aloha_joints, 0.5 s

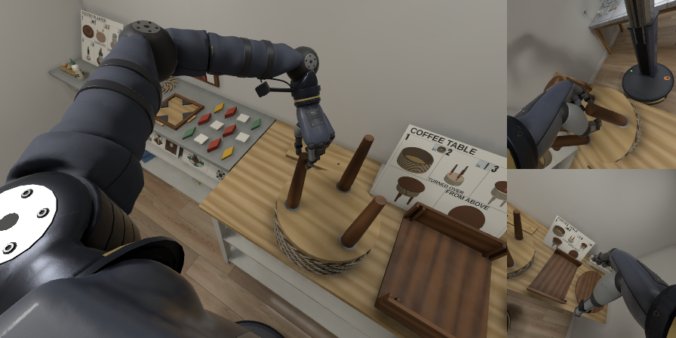R joints 108 72 -67 121 -93 97 -132, 442 -303 1451, 0 0 -100, 100 0 0, 96, tips 15 -12 123, 21 106 124, 4 106 125, -13 107 122, -28 104 102. L joints 93 42 -107 80 132 -76 -94, 513 189 1172, 0 1 -100, 52 85 1, 19, tips 15 -23 124, 15 -71 125, 7 -43 71, -10 -40 62, -22 -40 55. Torso joints 936. Base. Head 37 52. Camera 110 46 1641, 49 37 -78, 60 -80 0
[1.618, 0.737, -1.860, 1.399, 2.307, -1.319, -1.639, 0.20, 0.015, -0.023, 0.124, 0.015, -0.071, 0.125, 0.007, -0.043, 0.071, -0.010, -0.040, 0.062, -0.022, -0.040, 0.055, 1.890, 1.249, -1.174, 2.105, -1.615, 1.696, -2.309, 1.00, 0.015, -0.012, 0.123, 0.021, 0.106, 0.124, 0.004, 0.106, 0.125, -0.013, 0.107, 0.122, -0.028, 0.104, 0.102, 0.936, 0.000, 0.000, 0.000, 0.648, 0.901]

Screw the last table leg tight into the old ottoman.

[1.804, 0.956, -2.097, 1.806, 2.014, -0.648, -0.629, 0.20, 0.015, -0.023, 0.124, 0.015, -0.070, 0.126, 0.007, -0.044, 0.074, -0.010, -0.040, 0.065, -0.021, -0.039, 0.059, 1.886, 1.252, -1.175, 2.105, -1.617, 1.692, -2.311, 1.00, 0.015, -0.012, 0.123, 0.021, 0.106, 0.124, 0.004, 0.106, 0.125, -0.013, 0.107, 0.122, -0.028, 0.104, 0.102, 0.937, 0.000, 0.000, 0.000, 0.647, 0.901]
